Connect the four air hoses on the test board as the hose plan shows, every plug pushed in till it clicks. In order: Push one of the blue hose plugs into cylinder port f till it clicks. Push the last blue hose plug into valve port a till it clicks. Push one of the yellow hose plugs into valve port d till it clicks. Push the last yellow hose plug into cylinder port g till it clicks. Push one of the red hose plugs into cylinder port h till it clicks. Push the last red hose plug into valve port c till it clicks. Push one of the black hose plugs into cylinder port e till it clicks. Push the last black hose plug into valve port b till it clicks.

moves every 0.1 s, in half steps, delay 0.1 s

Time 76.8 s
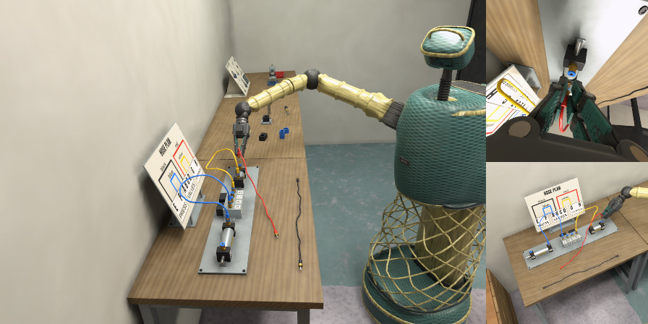C527 R481691647486570430598500480011e589635751

hold
hold
R502504499
R502510499
R504518499
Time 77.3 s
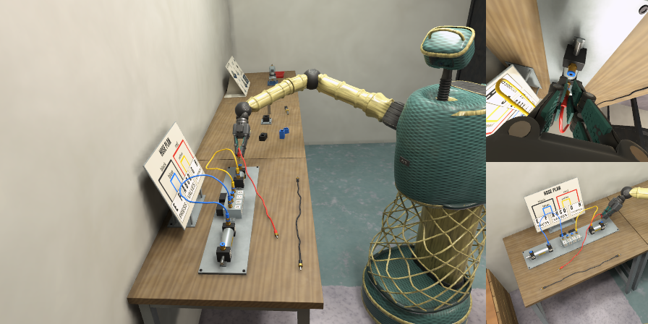C527 R481692646486571430598500480011e589635751

R504522499
R504522499
R502520499
R502518499e498510501
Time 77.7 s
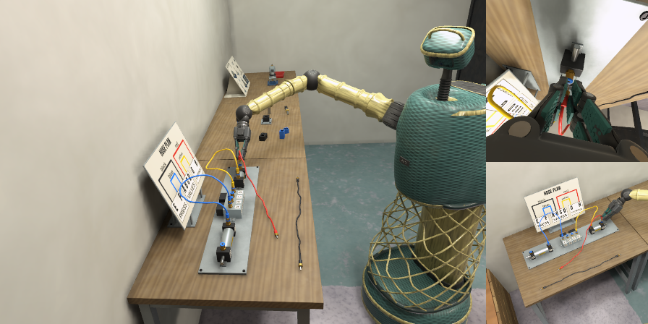C527 R482697646486570430598500480011e589637752

R502520499503500500500e497510500
R502522499504500499500
R502530499506500498500
R502538499
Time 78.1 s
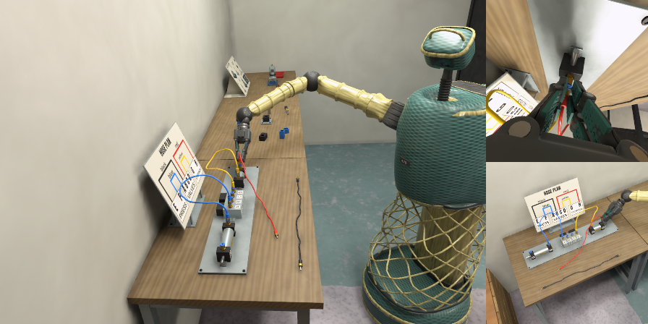C527 R482699646485571431598501480011e589638752

R500540500508500497500
R500546500
R499552498
R499552498511498495500
